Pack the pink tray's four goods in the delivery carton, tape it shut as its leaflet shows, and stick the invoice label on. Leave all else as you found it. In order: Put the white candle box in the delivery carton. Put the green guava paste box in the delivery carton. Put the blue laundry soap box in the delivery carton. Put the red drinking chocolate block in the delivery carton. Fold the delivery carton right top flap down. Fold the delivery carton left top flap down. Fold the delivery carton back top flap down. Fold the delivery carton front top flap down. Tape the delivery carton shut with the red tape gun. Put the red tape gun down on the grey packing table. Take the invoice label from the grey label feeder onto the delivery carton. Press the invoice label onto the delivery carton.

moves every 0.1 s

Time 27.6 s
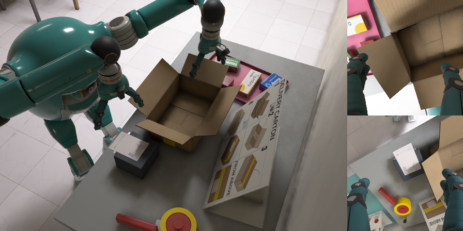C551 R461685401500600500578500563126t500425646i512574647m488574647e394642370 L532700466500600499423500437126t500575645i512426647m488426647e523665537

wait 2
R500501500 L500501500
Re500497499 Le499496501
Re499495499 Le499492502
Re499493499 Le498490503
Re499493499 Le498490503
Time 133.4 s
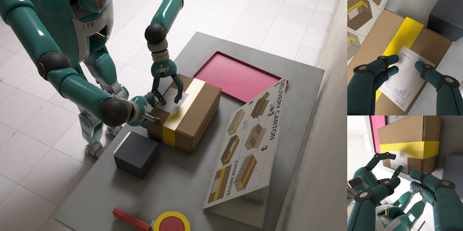C551 R484697414532570563468571437016t500483645i512516646m488516647e412664429 L498713441520585451402521495029t500527648i512481647m488481647e502662544

R500500500 L501489502t500494498
Lt500493498
Lt500495498
hold
R493496500t500492500i500508500m500508500 L499495506t500506500i500493500m500493500
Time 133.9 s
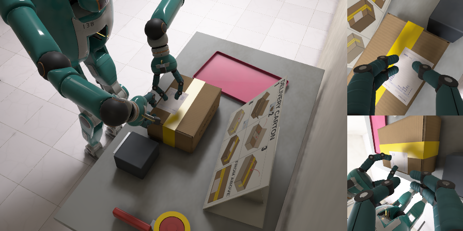C551 R484697414532571563468571437016t500483645i512516646m488516647e412663429 L498710442520585451402521495023t500521646i512481647m488481647e502660544

R477488501t500483500i500516500m500516500e475520491 L498483518t500515500i500484500m500484500
R464483503499500500500t500476500i500524500m500524500e460524485 L497474528t500522500i500477500m500477500
R460482504t500479500i500521500m500521500e457516484 L499476537
R462482504t500487500e460507485 L502482546
R475489504501499501500e474503489 L505488552
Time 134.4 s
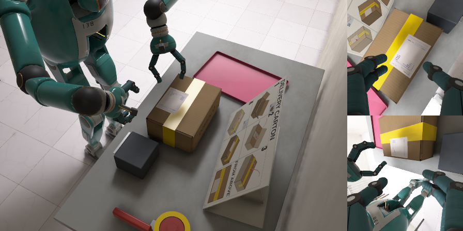C551 R467688415533571562468570437066t500458645i512540647m488540647e393672422 L498699458521584450402521495066t500542646i512459647m488459647e511656558

R491496502 L505490554t500502500
L506492555501500500500
L506490555
L505491555
L505491553
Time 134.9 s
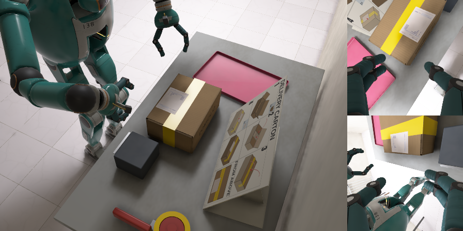C551 R465687415532571563468570437069t500456645i512543646m488543647e391672421 L501694488521584450403522495069t500544646i512457647m488457647e517652586

L504495536
L502499514
hold
hold
hold
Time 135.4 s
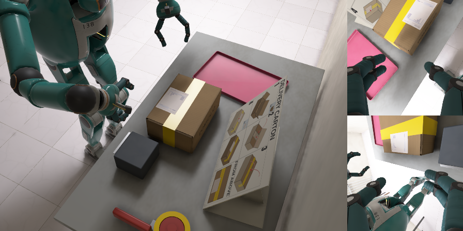C551 R465687415532571563467570437069t500456645i512543646m488543647e391672421 L502692497521584451402521495069t500544646i512457647m488457647e517650596

hold
hold
hold
hold
hold
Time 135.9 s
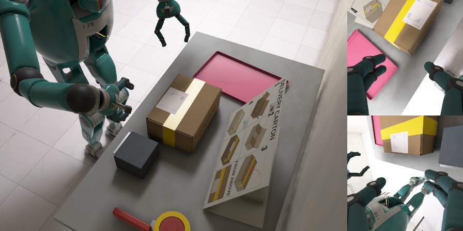C551 R465687415532571563467570437069t500456645i512543646m488543647e391672421 L502692497521584451402521495069t500544646i512457647m488457647e517650596

hold
hold
hold
hold
hold
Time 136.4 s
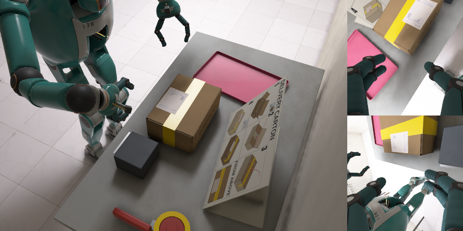C551 R465687415532571563467570437069t500456645i512543646m488543647e391672421 L502692497521584451402521495069t500544646i512457647m488457647e517650596

done
